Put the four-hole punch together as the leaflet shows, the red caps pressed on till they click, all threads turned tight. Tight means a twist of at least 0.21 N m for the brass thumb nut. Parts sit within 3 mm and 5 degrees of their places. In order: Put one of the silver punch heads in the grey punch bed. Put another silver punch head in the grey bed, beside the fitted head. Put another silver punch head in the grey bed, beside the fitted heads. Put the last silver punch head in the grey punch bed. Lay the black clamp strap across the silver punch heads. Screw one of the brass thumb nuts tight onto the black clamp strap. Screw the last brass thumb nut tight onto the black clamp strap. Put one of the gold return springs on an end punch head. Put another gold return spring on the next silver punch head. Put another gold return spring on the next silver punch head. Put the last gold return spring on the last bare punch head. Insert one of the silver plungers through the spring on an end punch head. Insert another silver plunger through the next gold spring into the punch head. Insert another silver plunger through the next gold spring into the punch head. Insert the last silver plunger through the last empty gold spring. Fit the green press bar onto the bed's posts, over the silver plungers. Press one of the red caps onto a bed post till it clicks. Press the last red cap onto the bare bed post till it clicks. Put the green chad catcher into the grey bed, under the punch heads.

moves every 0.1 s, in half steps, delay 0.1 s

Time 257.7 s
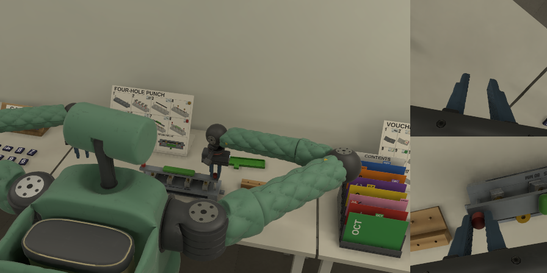C536 R516797586500600502402500522019e616719511 L375785602500600500401500487028e269709535

hold
hold
R500502497
R500508497
R502510499
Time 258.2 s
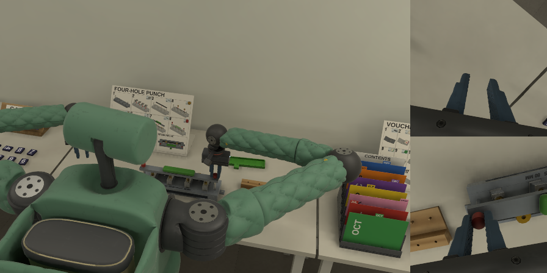C536 R516797586500600502402500522019e616719511 L375785602500600500401500487028e269709535

R503512497
R502512496
R502514496
hold
R502512496
R502508496
R502502496
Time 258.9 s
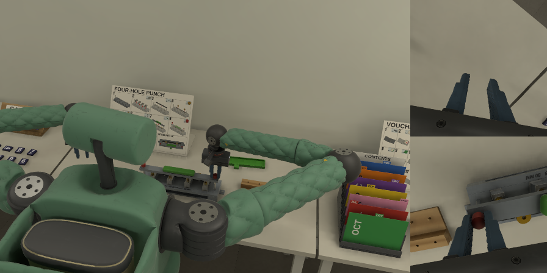C536 R516797586500600502402499522019e616719511 L375785602500600500401500487028e269709536

R502496496
R502492496
hold
hold
hold
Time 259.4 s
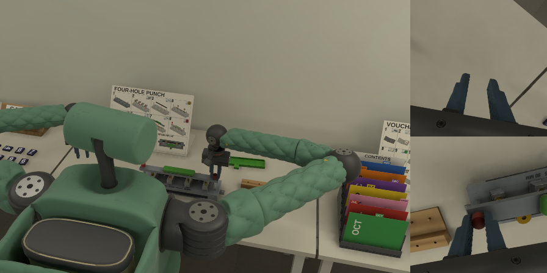C536 R516797586500600502402499522019e616719511 L375785602500600500401500487028e269709535

hold
R500498497
hold
hold
hold
R502498499
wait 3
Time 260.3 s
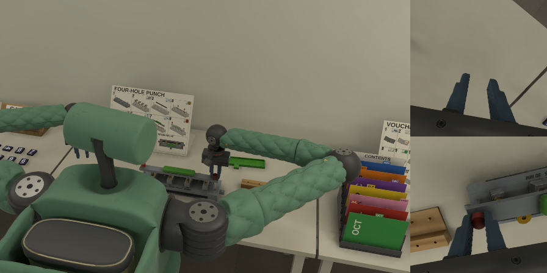C536 R516797586500600502402500522019e616719511 L375785602500600500401500487028e269709535

R502498499500500500510
hold
hold
hold
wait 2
R503474500
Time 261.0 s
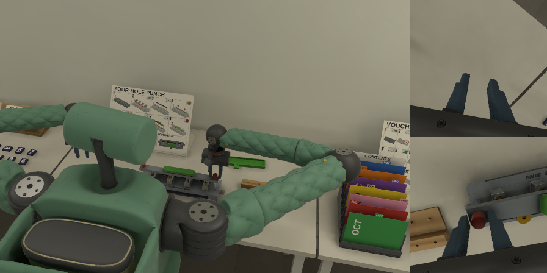C536 R516797586500600502402500522029e616719511 L375785602500600500401500487028e269709535

R508454506
R518456524502500499500
R529476544504500499515
R539502569509498498500
R550522588516496497500e489508517
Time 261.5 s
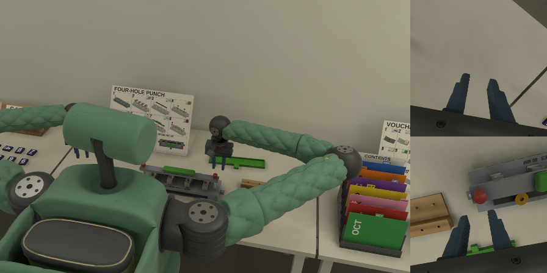C536 R520790594501600504402500522030e616716511 L375785602500600501401500487028e269709535

R555538597520494496500 Le507500512
R559546602525494495500e490526513
R557548599527494495500e487534516
R556560594526494497500
R550552588523494496500
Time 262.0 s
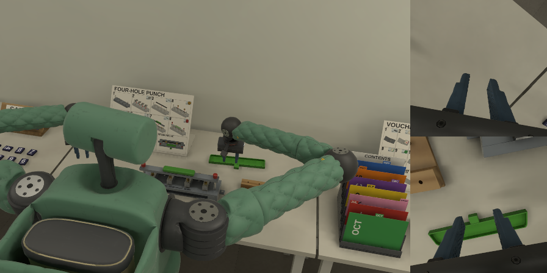C536 R535802620504597523401500516044e614720513 L375785602500600500401500487028e269709535

R542550572519496497500
R526544546512498498500
R515534521507500499500
R507518505
hold
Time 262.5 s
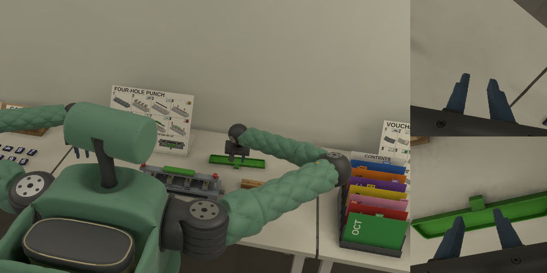C536 R543814634505594533401500514044e612728516 L375785602500600500401500487028e269709535

R500498497
hold
hold
R502498499
R502508499
R500526497
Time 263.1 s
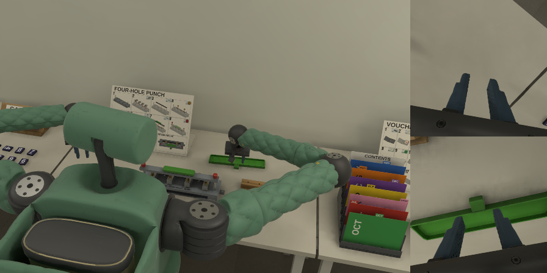C536 R543815634505594534401500514044e612728516 L375785602500600500401500487028e269709535

R500540497
R502540499
R502528499
hold
hold
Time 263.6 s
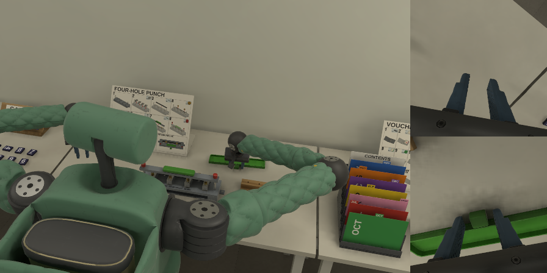C536 R543824634505594534401500514044e610732517 L375785602500600500401500487028e269709535

hold
hold
R502498499500500500460
R502498499500500500460
R500498497500500500460
R500498497500500500460
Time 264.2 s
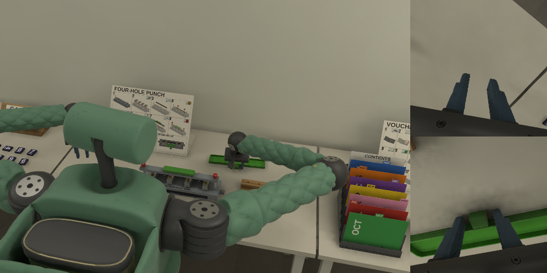C536 R543824634505594534401500514042e610733517 L375785602500600500401500487028e269709535

R500498497500500500477
hold
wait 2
R495478491
R483456480
R460440458
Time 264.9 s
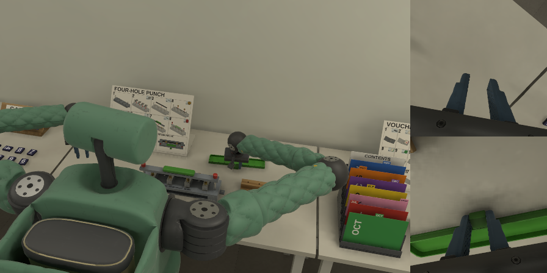C536 R543823634505594534401500514023e611732517 L375785602500600500401500487028e269709535

R437438438500502500500e503478500
R424438425e498474507
R415440417500502500500
R415442417
R414440416498502501500
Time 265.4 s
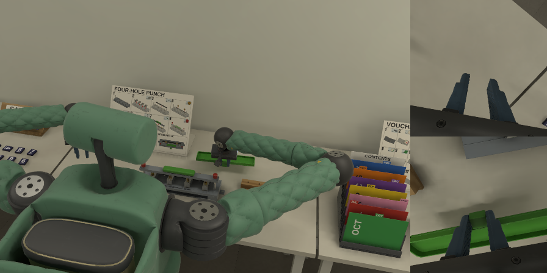C536 R525807618506594534401500516023e612725515 L374785602500600500401500487028e269710535

R417440416498504501500
R414440416500504500500
R411440415e471482537
R415440417500502500500e465476542
R414440416e460480546
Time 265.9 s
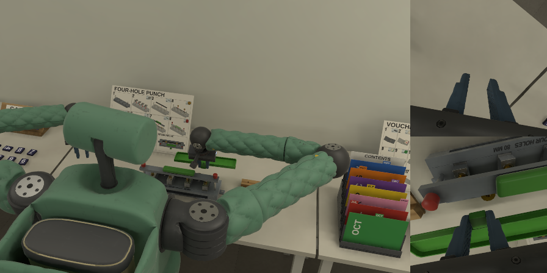C536 R502792596506594534402500518023e609720521 L375785602500600500401500487028e269709535

R415442417498502501500e456480550
R421444425498504501500
R432456432
R447486446
R461518460
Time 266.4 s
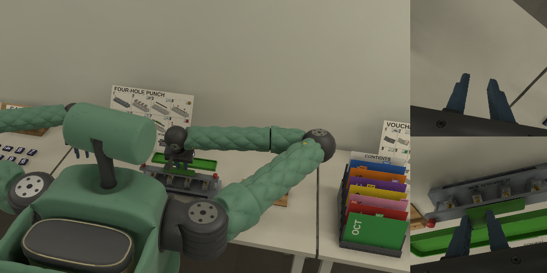C536 R480778576507594533402500521023e599714532 L375785602500600500401500487028e269710536

R470560468501502502500
R478592477
R485620482
R491622489500500500500
R495618491e481574503
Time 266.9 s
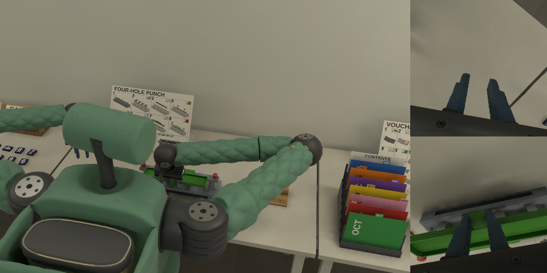C536 R472796569507594533402500522023e592727538 L375785602500600500401500487028e269710536

R498600494e484560500
R500572494e489542499
R502548496
R502518499
hold
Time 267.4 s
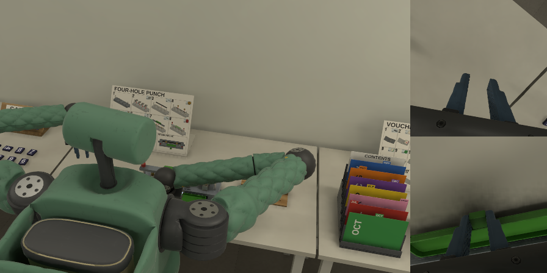C536 R471821568507594533402500522023e589741538 L375785602500600500401500487028e269709536

hold
hold
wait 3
R503496500
R504496505
R504498507
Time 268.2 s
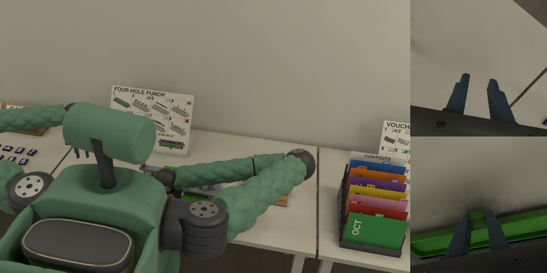C536 R471821569507594533402500522023e589741538 L375785602500600500401500487028e269709536

R502498509
R503498510500500500500
R503496510
R505496509
R504496507
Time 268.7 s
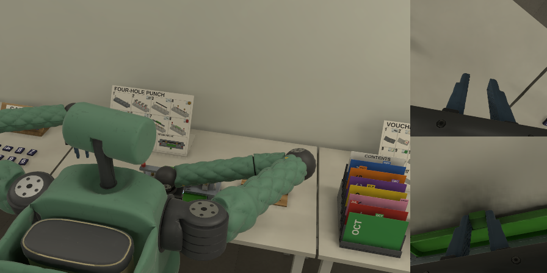C536 R472821572507594533402500521023e589740538 L375785602500600500401500487028e269709536

R504498507
R504498507
R504498507
R502496509
R503496510
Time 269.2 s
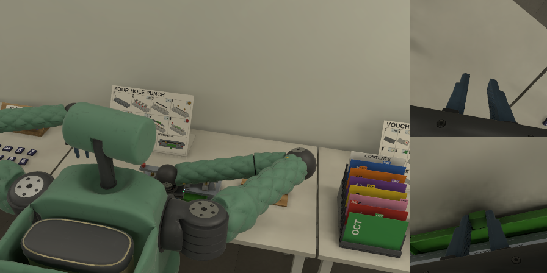C536 R472821574507594533402500522023e589740538 L375785602500600500401500487028e269709536

R503498510
R505498509
R504496507
R504496507
R502498509
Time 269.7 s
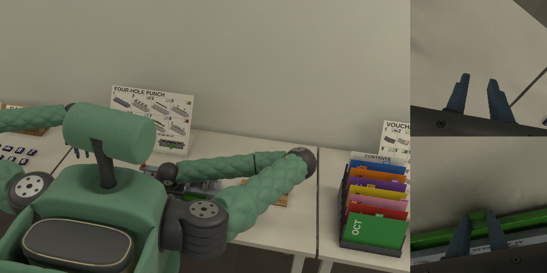C536 R473821577507594533402500522023e590739538 L375785602500600500401500487028e269709536

R503498510
R505496509
R505496509
R502496509
R502496509
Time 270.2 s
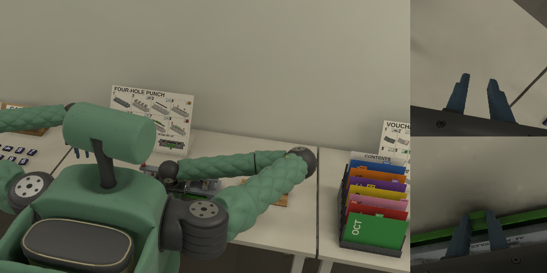C536 R474821580507594533402500522023e590739538 L375785602500600500401500487028e269709536

R504496507
R504498507
R502498509
R502496509
R504496505
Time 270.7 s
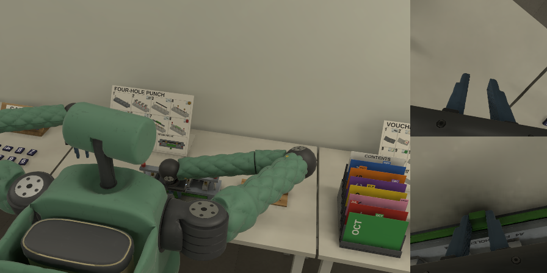C536 R474822583507594533402500522023e589738538 L375785602500600500401500487028e269709536

hold
hold
hold
R502498499500500500510
R502498499500500500509
R500496497
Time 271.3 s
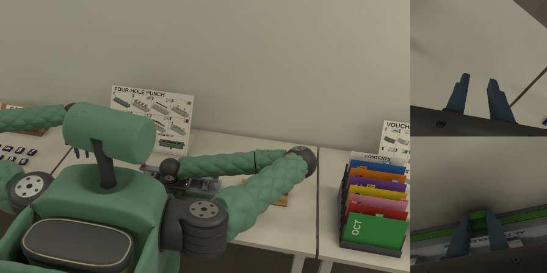C536 R475822584507594533402500522032e590738538 L375785602500600500401500487028e269709536

R500496497
hold
hold
R500478494
R498456488500500500528
R495432475
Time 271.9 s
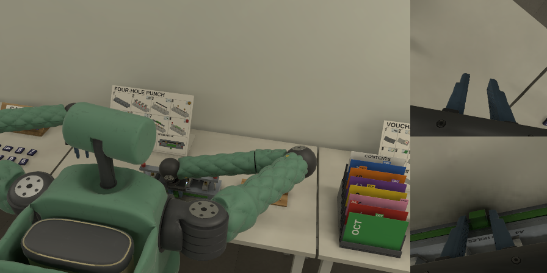C536 R474820583507594533402500522032e590737538 L375785602500600500401500487028e269709536

R493418461
R493408451
R492406447
R492420450
R492436457
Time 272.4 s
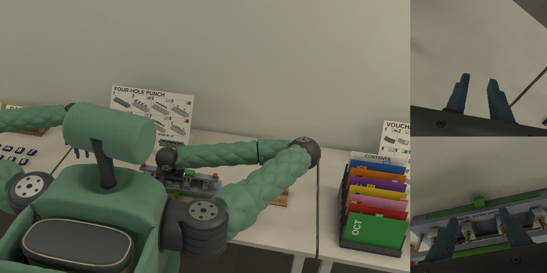C536 R472799574507594533402500521060e591727539 L375785602500600500401500487028e269709536

R494468471
R497494481e494496505
R499504490
hold
hold
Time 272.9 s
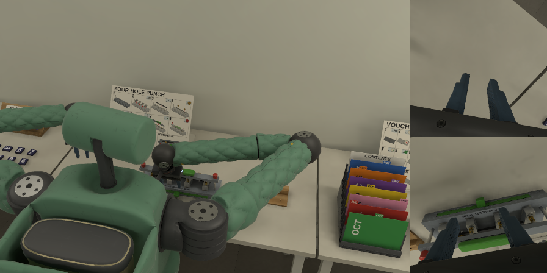C536 R471791567507594533402500522060e591723539 L375785602500600500401500487028e269709536

R500498497
hold
hold
hold
hold
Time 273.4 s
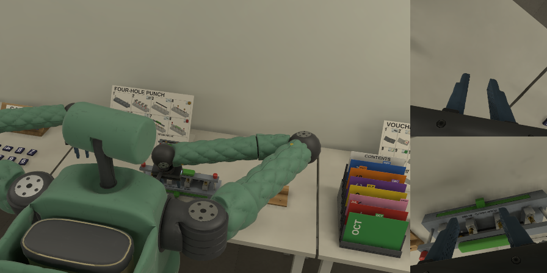C536 R470791567507594533402500522060e591723540 L375785602500600500401500487028e269709536

hold
hold
hold
hold
hold
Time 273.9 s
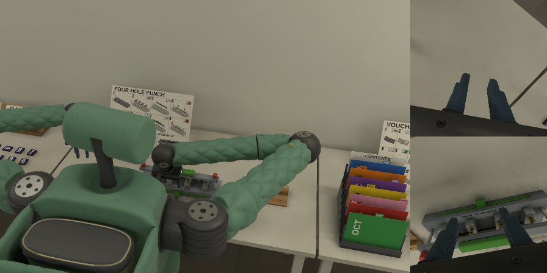C536 R470791567507594533402500522060e591723540 L375785602500600500401500487028e269709536

done
